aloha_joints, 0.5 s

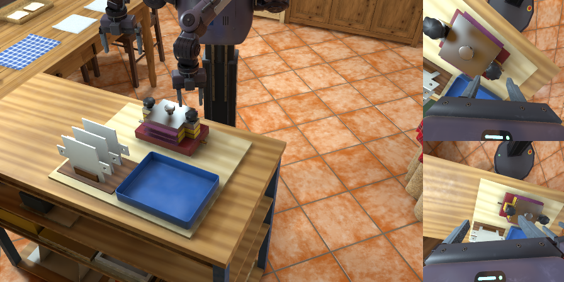R joints 3 132 21 130 -75 45 144, 343 -298 335, 0 0 -100, 0 100 0, 110. L joints 138 -9 -136 96 -31 42 -150, 454 -50 208, 0 0 -100, -21 98 0, 58. Torso joints 783. Base. Camera 1584 166 1052, -74 -10 -67, -11 99 -2
[2.407, -0.165, -2.373, 1.669, -0.538, 0.737, -2.612, 0.53, 0.048, 2.295, 0.367, 2.272, -1.301, 0.785, 2.507, 1.00, 0.783, 0.000, 0.000, 0.000]

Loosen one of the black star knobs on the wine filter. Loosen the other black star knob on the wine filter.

[2.367, -0.186, -2.398, 1.671, -0.511, 0.689, -2.652, 0.53, 0.048, 2.295, 0.367, 2.273, -1.301, 0.785, 2.508, 1.00, 0.783, 0.000, 0.000, 0.000]
